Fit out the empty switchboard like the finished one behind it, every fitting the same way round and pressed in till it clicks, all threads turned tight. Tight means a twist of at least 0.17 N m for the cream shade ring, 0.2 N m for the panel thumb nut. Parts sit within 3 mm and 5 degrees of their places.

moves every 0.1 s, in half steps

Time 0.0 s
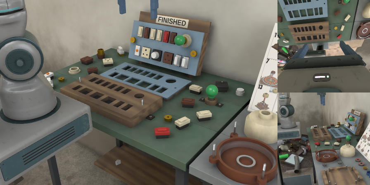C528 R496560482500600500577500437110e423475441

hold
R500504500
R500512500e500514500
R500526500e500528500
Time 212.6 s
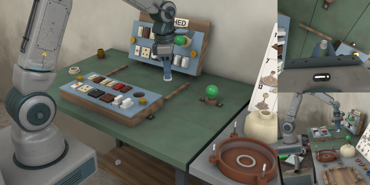C528 R517621504507600499484500401024e451523462

R365488485
R366488483
R366490480
R367494477
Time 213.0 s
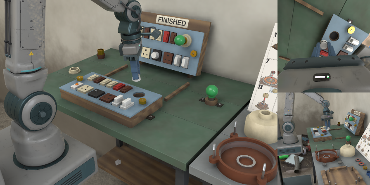C528 R489619499508600499484500401024e432516450

R366496475
R377500474
R391504475
R415510480
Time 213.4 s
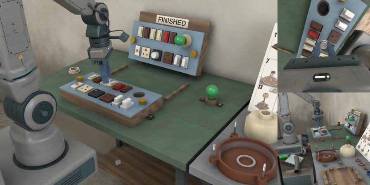C528 R465620494508600499484500401024e417514436

R435514484
R462514490
R481512495
R493508500
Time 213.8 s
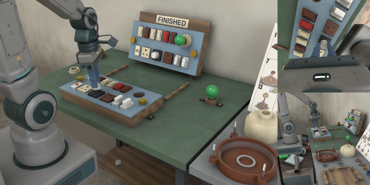C528 R457622492507600498484500401024e413515432

R497504499
hold
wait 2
R500502500
R500504500
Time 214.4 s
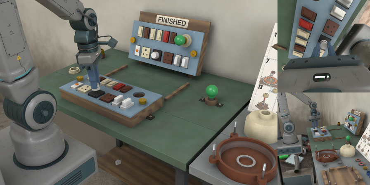C528 R457623492507600498484500401024e414515432

R500508500
R500510500
R500512500
R500512500
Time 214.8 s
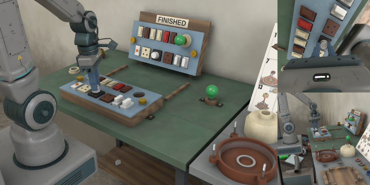C528 R457625492507600498484500401024e414514433

R500512500
R500512500
R500512500
R500518500
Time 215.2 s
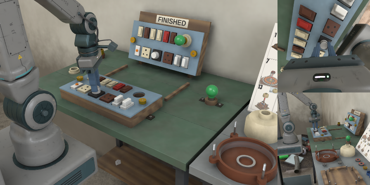C528 R457626492507600499484500401024e415514434

R500522500
R500528500
R499532498
R501500502
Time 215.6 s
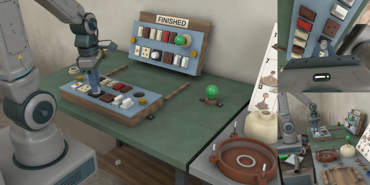C528 R457626492507600499484500401024e415514434

R500500500
hold
hold
hold
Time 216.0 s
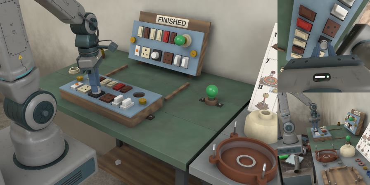C528 R457626492507600498484500401024e415515434

hold
R500498500
hold
R500496500
hold
hold
R500500500
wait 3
R500500500500500500522
hold
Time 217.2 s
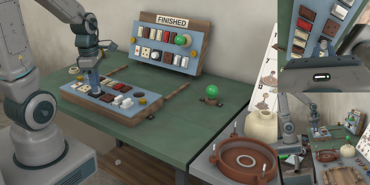C528 R457626492507600499484500401030e415514434

hold
hold
R499494503
R498478513
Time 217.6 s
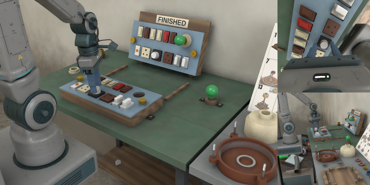C528 R457625492507600498484499401046e415514434

R497466534
R496464569
R494470602
R493478624499500503500
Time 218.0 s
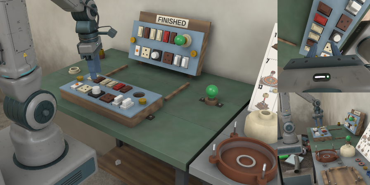C528 R456618509507600498484499401046e418514439

R489486630
R490490635501500502500
R490494635502500503500
R490496635
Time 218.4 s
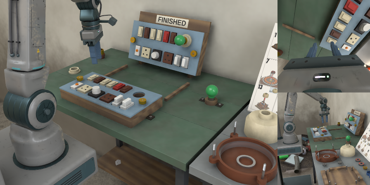C528 R454616537504600498484499401046e430517460

R490500635
R488502636502500503500
R489504633
R491508634
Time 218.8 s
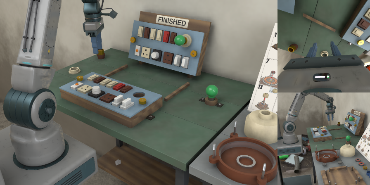C528 R451616565502600498484499401046e437527482

R490510635503498501500
R490516635502498503500
R492520627502500503500
R493526617
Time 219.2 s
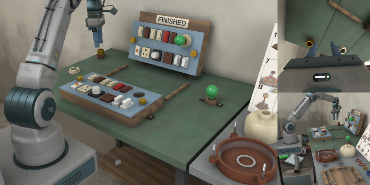C528 R449620593500600499484499401046e440544505

R494530598
R495532572
R497530548
R501522525503500501500
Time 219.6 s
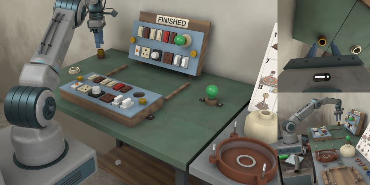C528 R448626607500600499484499401046e438563519

R499516510
R501508502
hold
hold
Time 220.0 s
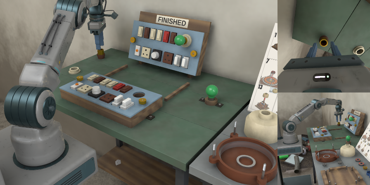C528 R448628607500600500484500401046e438565520

hold
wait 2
R500510500
R500522500
R500530500
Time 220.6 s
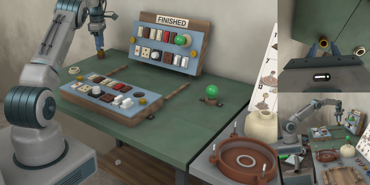C528 R448630607500600500484500401046e438565520

R502530499
R501524497
R500516500
hold
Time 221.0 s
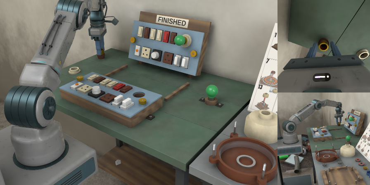C528 R448635607499600500484500401046e439566521

R500502500
hold
hold
R500500500500500500472
hold
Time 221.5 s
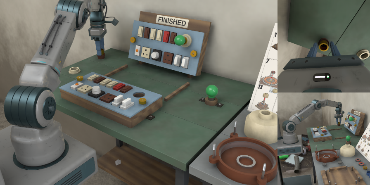C528 R448635607500600500484500401029e439566521

hold
hold
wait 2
R501480495
R506458483
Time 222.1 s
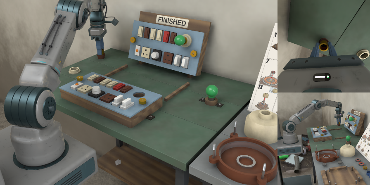C528 R448635607500600500484500401029e439565520

R520442454
R531440425
R541448398
R545458385
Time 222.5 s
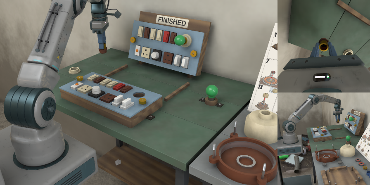C528 R454623593500600500484500401029e441548507

R548468378e519414400
R548474375e514426400
R548482374
R546486375
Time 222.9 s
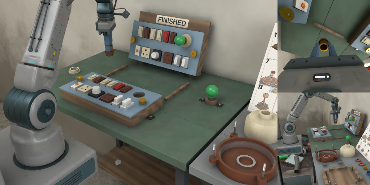C528 R464618567500600501484500401029e444531486

R548488375
R550490374
R550494374
R548496375
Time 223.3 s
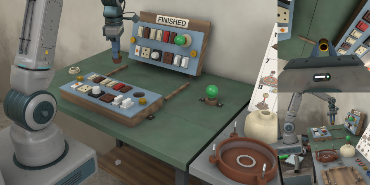C528 R474616540500600500484500401029e440522467

R548500375
R548502375
R548506375
R548508375
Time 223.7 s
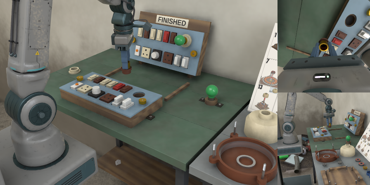C528 R484617514500600500484500401029e435517454

R545512385
R539516399
R530520423
R521520444
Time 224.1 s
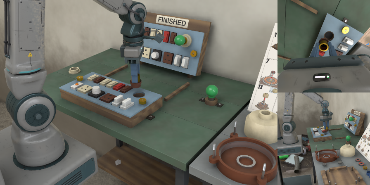C528 R492620493500600500484500401029e433516448

R513518467
R507514484
R502508496
R502504499
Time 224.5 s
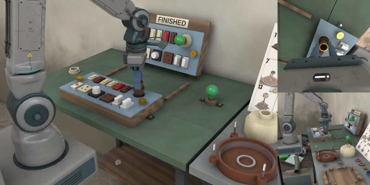C528 R494623488500600500484500401029e434516447

hold
hold
hold
R500502500
R500506500
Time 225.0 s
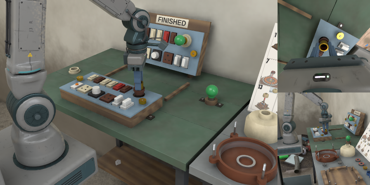C528 R495624488500600500484500401029e434516448

R500510500
R500512500
R500512500
R500510500
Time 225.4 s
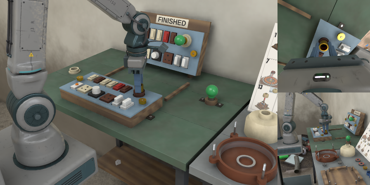C528 R494626488500600500484500401029e435516448

R500510500
R500512500
R500512500
R500512500
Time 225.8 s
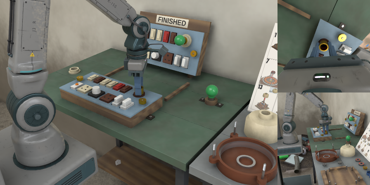C528 R495629488500600500484500401029e437517449

R500510500
R500512500
R500518500
R500522500
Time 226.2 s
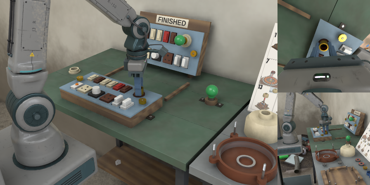C528 R495629488500600500484500401029e437517450

R500528500
R500532500
R502536499
R503502501
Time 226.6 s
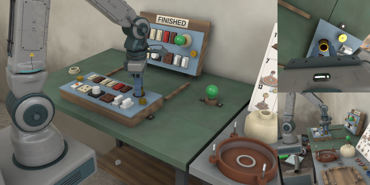C528 R494629488500600500484500401030e437517450

hold
hold
hold
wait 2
R502498499
